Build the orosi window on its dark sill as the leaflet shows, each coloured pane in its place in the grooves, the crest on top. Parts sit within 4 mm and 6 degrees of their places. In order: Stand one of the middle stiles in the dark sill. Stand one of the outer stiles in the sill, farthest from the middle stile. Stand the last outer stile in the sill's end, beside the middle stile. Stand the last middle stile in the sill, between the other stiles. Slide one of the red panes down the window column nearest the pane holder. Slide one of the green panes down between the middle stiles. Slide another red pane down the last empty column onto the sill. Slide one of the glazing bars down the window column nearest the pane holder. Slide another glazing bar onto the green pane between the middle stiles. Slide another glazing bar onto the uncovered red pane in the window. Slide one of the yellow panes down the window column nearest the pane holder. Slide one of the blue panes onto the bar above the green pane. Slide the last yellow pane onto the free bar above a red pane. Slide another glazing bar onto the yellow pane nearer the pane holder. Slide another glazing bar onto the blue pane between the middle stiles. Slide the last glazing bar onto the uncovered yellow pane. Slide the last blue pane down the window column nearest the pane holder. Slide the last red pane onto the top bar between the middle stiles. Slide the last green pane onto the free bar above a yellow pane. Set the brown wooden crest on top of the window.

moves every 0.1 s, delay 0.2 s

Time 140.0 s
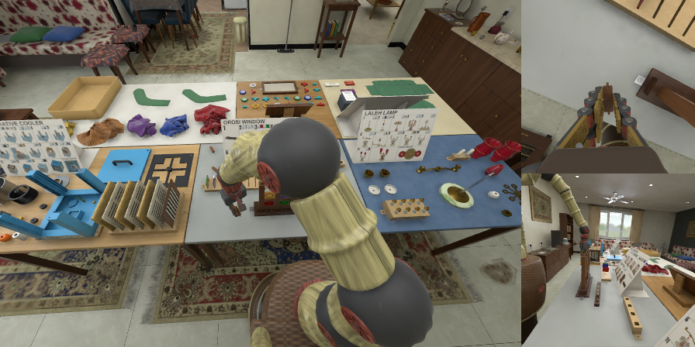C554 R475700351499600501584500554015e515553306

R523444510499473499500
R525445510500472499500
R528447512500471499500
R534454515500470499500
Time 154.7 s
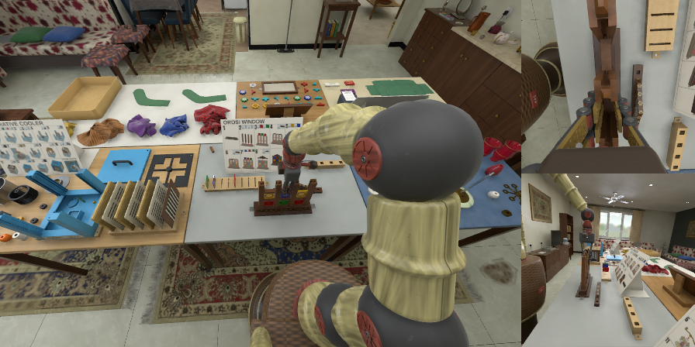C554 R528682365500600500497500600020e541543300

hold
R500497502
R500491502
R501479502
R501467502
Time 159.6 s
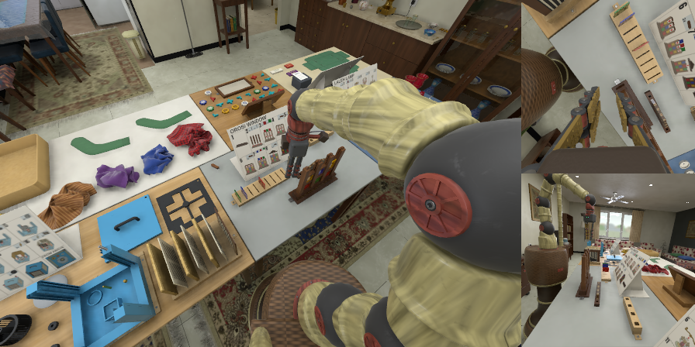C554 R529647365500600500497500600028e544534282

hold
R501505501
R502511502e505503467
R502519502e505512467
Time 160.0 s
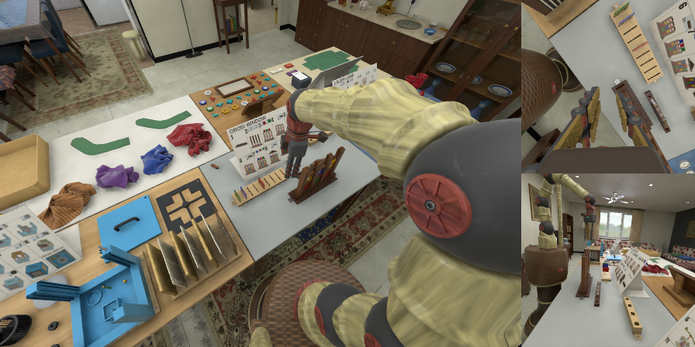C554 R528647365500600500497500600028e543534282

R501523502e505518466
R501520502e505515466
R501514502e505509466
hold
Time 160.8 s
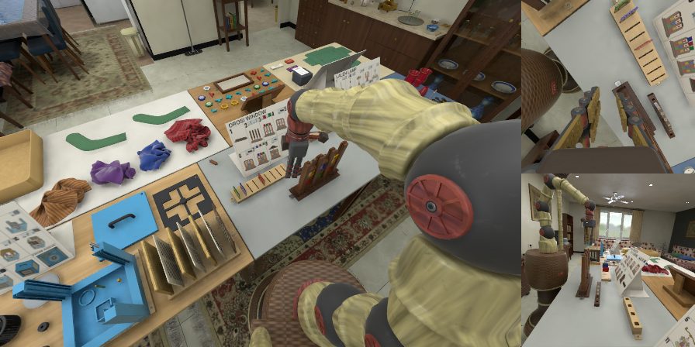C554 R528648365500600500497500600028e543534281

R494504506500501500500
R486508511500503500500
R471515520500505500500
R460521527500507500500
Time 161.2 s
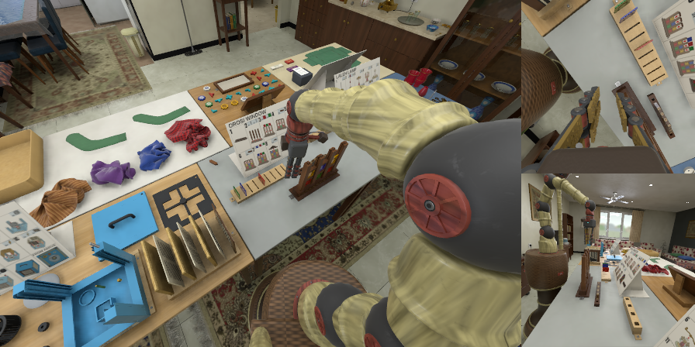C554 R527648365500600500497500600028e543535282

R451524532500508500500
R448525534500509501500
R446525535500509501500
R447526535501509501500
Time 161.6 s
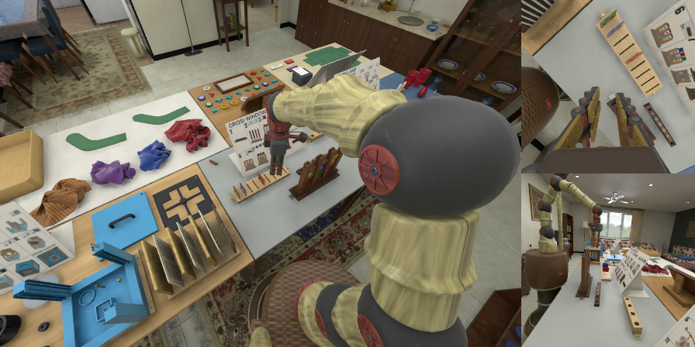C554 R513655374501600500506500600028e536539296

R446526535501509501500
R446526535501510501500
R446526535501510501500
R446526536501509502500
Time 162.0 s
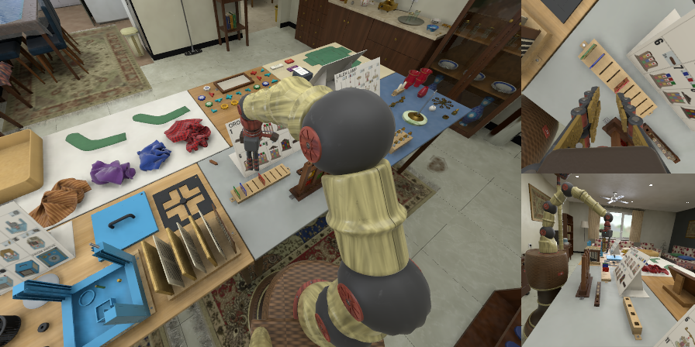C554 R492666388501600499519501598028e525548312

R447526536501509502500
R448527537501509501500
R450526537502509501500
R453526536501508501500
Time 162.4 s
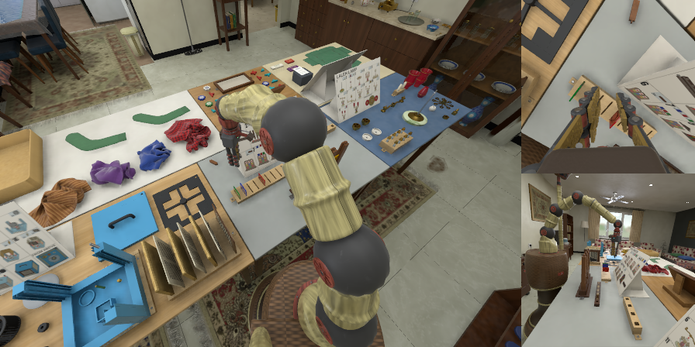C554 R471676401501600499532501595028e513562327

R456524535501508501500
R459524533501507501500
R463524531502506501500
R466524529502506501500
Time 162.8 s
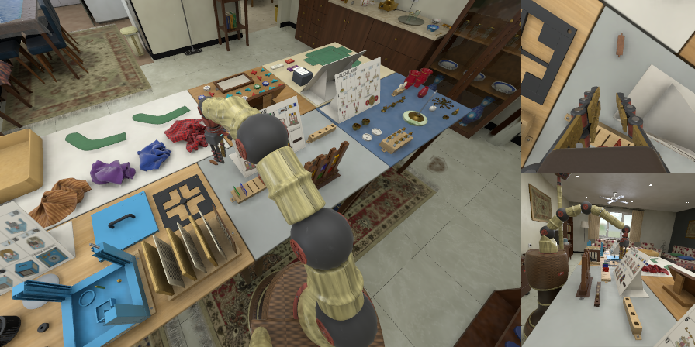C554 R452686415501600499543501590028e501581339

R471525528501505501500
R475526526501504501500
R483526521
R490522516
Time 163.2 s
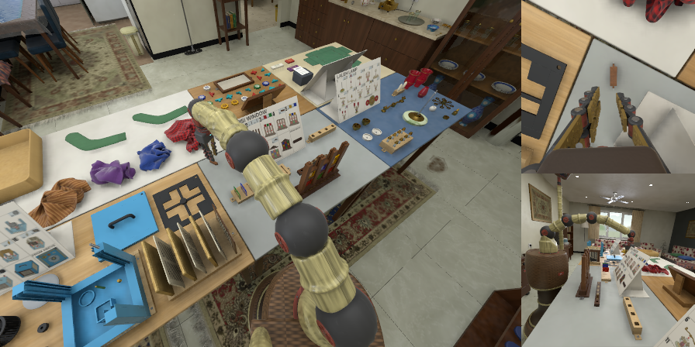C554 R439695426501600499550500587028e492601347

R496513510
hold
hold
hold
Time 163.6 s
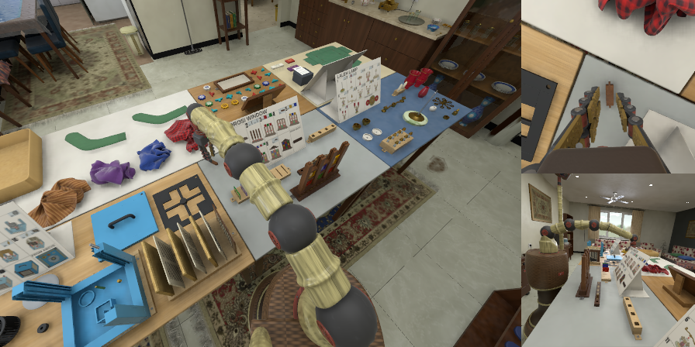C554 R434704430500600500551500586028e490615351

hold
R501506503
R504510502500501500500
R506517501
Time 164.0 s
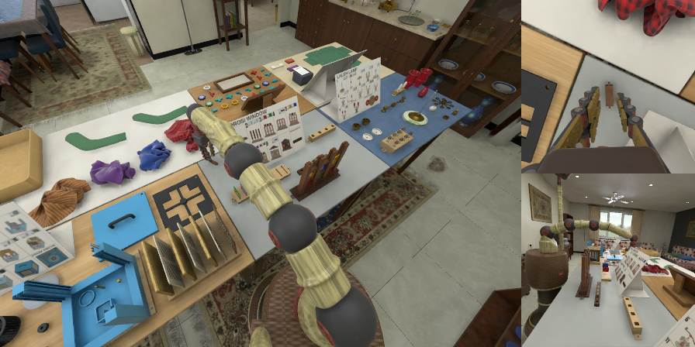C554 R434704431500600500551500586028e489614351

R505521501500502501500
R503522501
R500516503
R499508503
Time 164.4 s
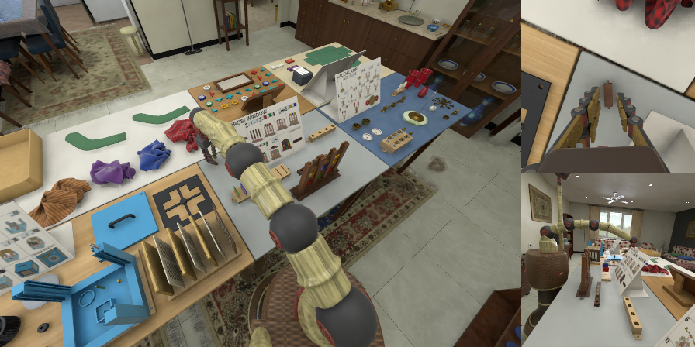C554 R436709430500600500553500585028e490614351

hold
hold
hold
hold
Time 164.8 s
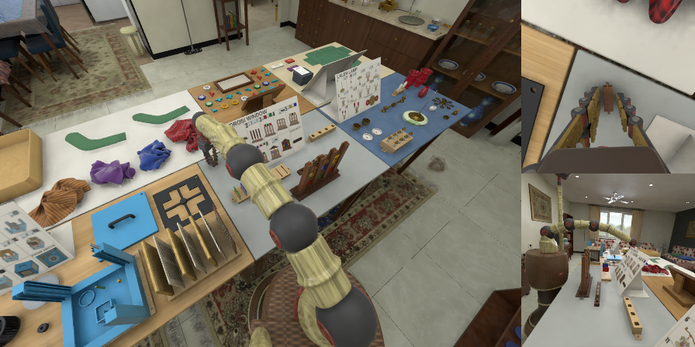C554 R437713430499600501553500585028e490616351

R499502503499500500472
hold
hold
hold
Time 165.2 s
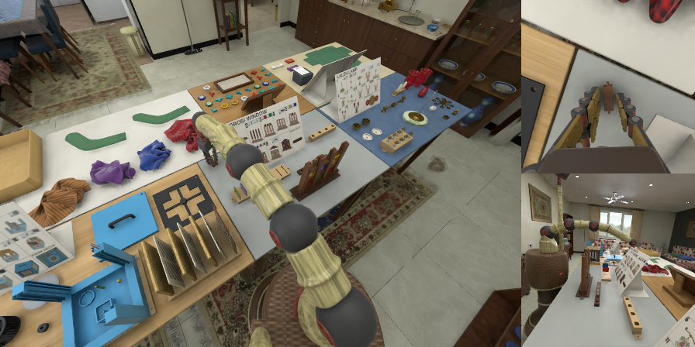C554 R437713430499600500553500585028e490616351

hold
hold
hold
hold
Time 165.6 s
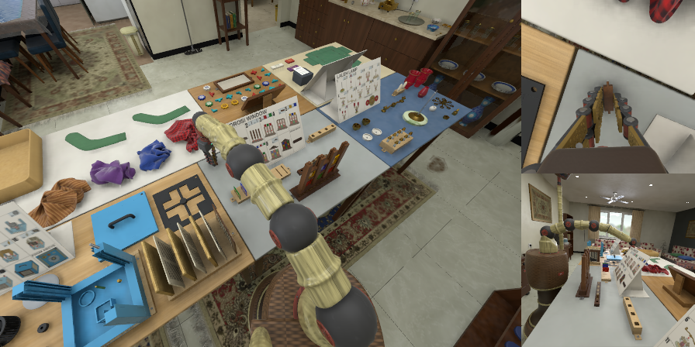C554 R437713430499600500553501585016e490616351

hold
hold
R500497503
R500490502
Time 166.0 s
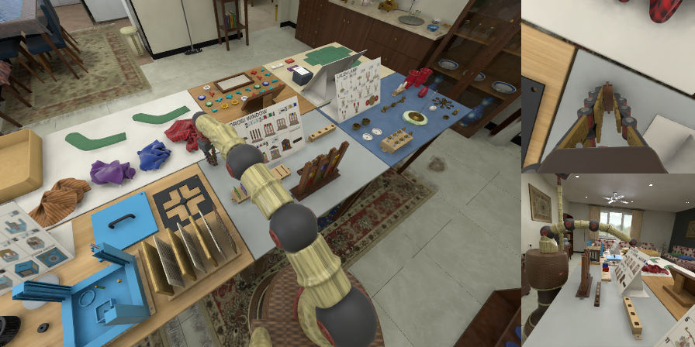C554 R437713430499600500553501585015e490616351

R502480497
R505472489500499499500
R512468481500498499500
R521468478500495500500
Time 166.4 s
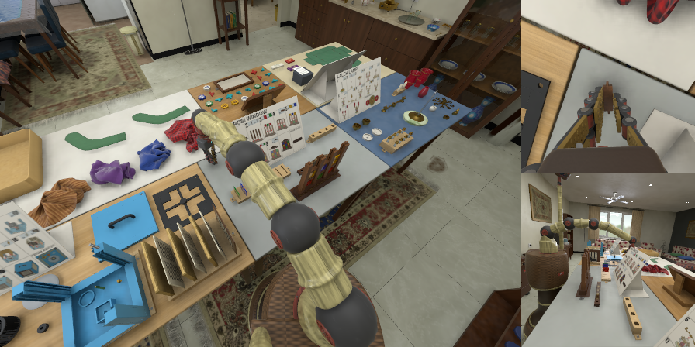C554 R437708428499600500553500585015e491612350

R529471476499493500500
R535472476498492500500
R540472475498491499500
R545471475499489499500
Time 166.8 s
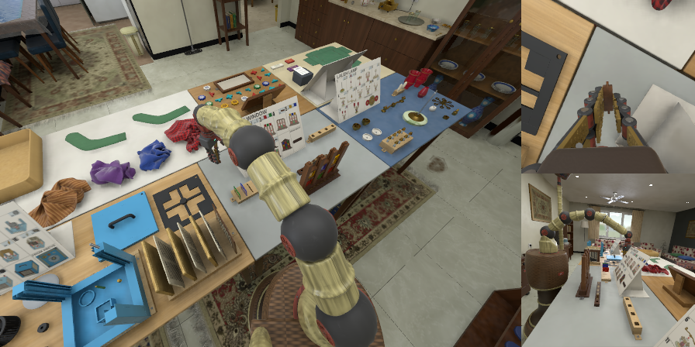C554 R446695419499600501547499588015e496591343

R550471477499488499500
R555472481499488499500
R558475488498487499500
R561478495499487499500
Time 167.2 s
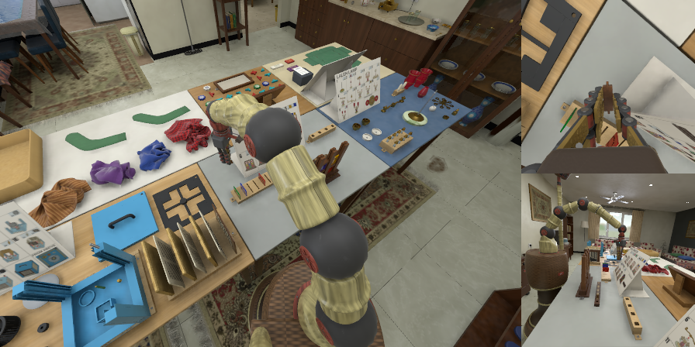C554 R464683408499600501533499594015e507571334

R562480500499487499500
R563481501499487499500
R563480502499487499500
R564480503499488499500
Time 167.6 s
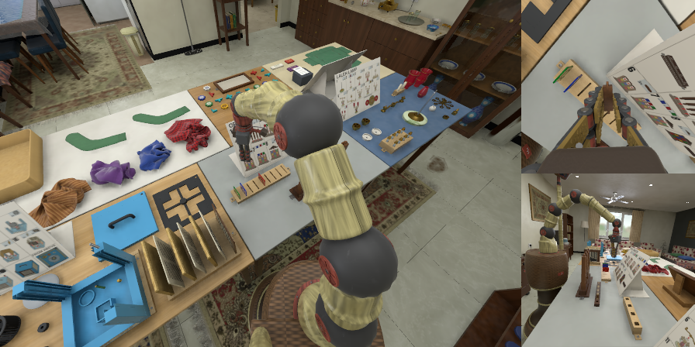C554 R488673404499600501515499599015e520559326

R564480504499488499500
R563481505499487499500
R563481505500487499500
R564481505500487499500
